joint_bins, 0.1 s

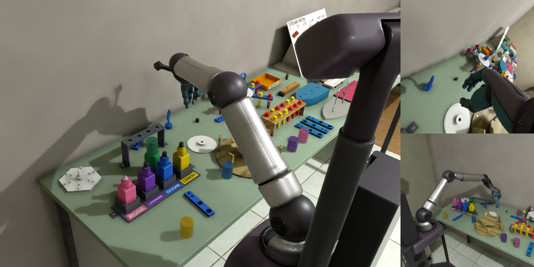R joints 8 49 -21 55 -17 55 60, 682 -285 150, -1 -1 -100, 31 -95 1, 22, tips 15 28 125, 24 65 126, 6 65 125, -10 40 66, -21 39 60. Torso joints 606. Base. Camera -188 667 880, 53 -63 -56, -74 -67 5

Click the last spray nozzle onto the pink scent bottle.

137 141 131 112 131 127 119 59 128 128 128 128 128 128 128 128 128 128 128 128 128 128 128 128 128 128 128
